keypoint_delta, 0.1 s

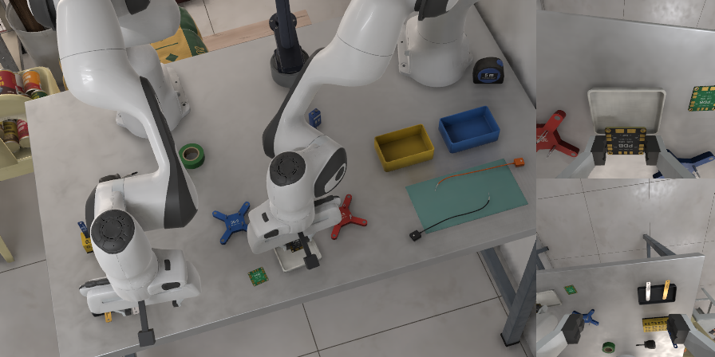R -348 1378 638, 0 100 0, -99 0 -15, 80. L -88 1559 858, -1 100 0, -93 -1 -36, 35. Camera 2466, -8 83 55, 100 10 0

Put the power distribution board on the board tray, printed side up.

R500500500 L499520500510500504490500496
